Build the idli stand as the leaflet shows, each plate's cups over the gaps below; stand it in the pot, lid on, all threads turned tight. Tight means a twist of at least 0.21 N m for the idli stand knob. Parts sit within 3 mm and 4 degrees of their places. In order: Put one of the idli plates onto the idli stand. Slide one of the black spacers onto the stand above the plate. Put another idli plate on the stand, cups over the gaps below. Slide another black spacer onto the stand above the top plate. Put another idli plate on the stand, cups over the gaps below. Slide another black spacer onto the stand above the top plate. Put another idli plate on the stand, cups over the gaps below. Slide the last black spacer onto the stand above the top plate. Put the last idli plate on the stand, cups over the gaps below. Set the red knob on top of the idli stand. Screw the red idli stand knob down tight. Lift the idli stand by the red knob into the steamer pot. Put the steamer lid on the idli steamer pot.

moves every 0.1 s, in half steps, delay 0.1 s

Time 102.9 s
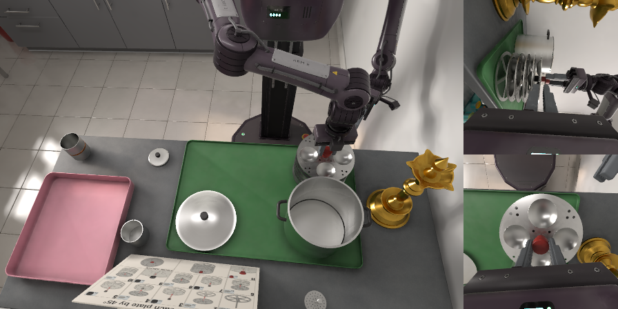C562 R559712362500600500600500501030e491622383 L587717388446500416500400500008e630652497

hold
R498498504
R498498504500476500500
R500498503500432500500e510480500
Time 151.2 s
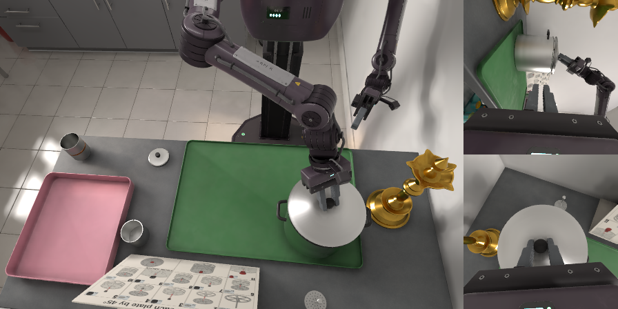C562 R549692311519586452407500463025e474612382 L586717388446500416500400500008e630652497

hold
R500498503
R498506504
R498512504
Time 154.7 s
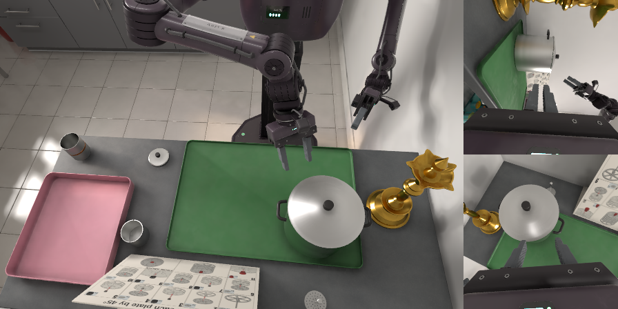C562 R529678336519586452407500463055e447602389 L587717388446500416500400500008e630653497

hold
hold
R495498504
hold
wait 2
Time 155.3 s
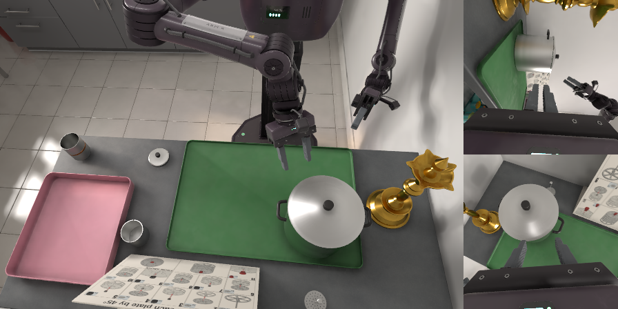C562 R529678336519586452407500463055e446602389 L587717388446500416500400500008e630652497

hold
hold
hold
hold
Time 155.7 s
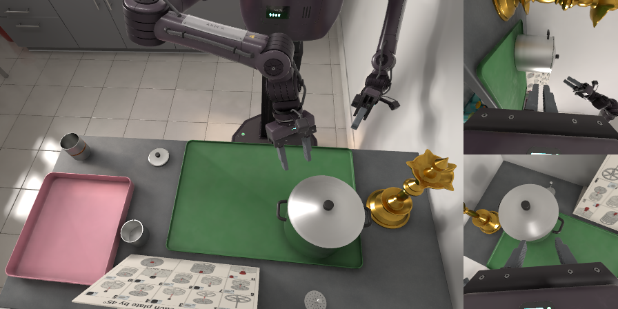C562 R529678336519586452407500463055e446602389 L587717388446500416500400500008e630652497

hold
hold
hold
hold
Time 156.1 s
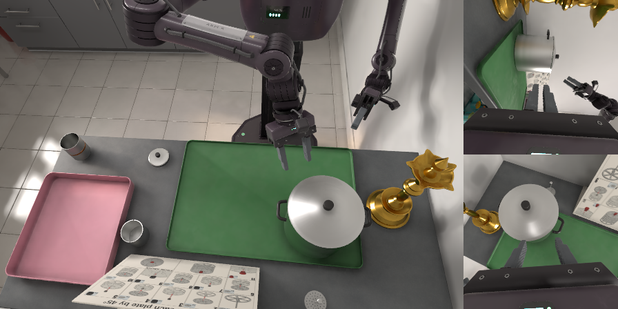C562 R529678336519586452407500463055e446602389 L587717388446500416500400500008e630652497

done
